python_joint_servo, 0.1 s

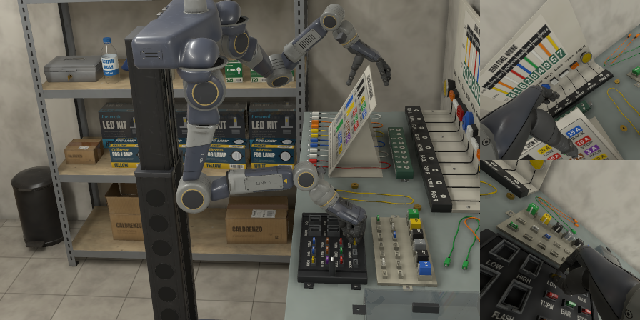R joints -14 -5 8 99 -8 -52 13, 462 -180 34, 8 -1 -100, 99 -7 8, 0, tips 15 42 124, 16 56 125, 6 45 63, -10 42 56, -22 41 51. L joints 56 58 -49 105 46 -97 19, 510 302 322, 0 0 -100, -100 0 0, 96, tips 15 12 123, 21 -106 124, 4 -106 125, -13 -107 122, -28 -104 102. Torso joints 730. Base. Camera 406 -1758 1035, -14 89 -43, 99 13 -5
right.servo_j([-0.238, -0.095, 0.132, 1.721, -0.139, -0.910, 0.228])
right.gripper.move(0.000)
right.move_thumb(0.015, 0.042, 0.124)
right.move_index(0.016, 0.056, 0.125)
right.move_middle(0.006, 0.045, 0.063)
right.move_ring(-0.010, 0.042, 0.056)
right.move_little(-0.022, 0.041, 0.051)
left.servo_j([0.977, 1.020, -0.864, 1.828, 0.795, -1.702, 0.328])
left.gripper.move(0.096)
left.move_thumb(0.015, 0.012, 0.123)
left.move_index(0.021, -0.106, 0.124)
left.move_middle(0.004, -0.106, 0.125)
left.move_ring(-0.013, -0.107, 0.122)
left.move_little(-0.028, -0.104, 0.102)
torso.move(0.730)
base.move(0.000, 0.000, 0.000)

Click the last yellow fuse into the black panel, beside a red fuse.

right.servo_j([-0.238, -0.097, 0.132, 1.713, -0.140, -0.908, 0.228])
right.move_thumb(0.018, 0.063, 0.115)
right.move_index(0.020, 0.036, 0.116)
right.move_middle(0.006, 0.045, 0.062)
right.move_ring(-0.010, 0.042, 0.057)
right.move_little(-0.021, 0.041, 0.051)
left.servo_j([0.976, 1.022, -0.863, 1.827, 0.796, -1.702, 0.329])
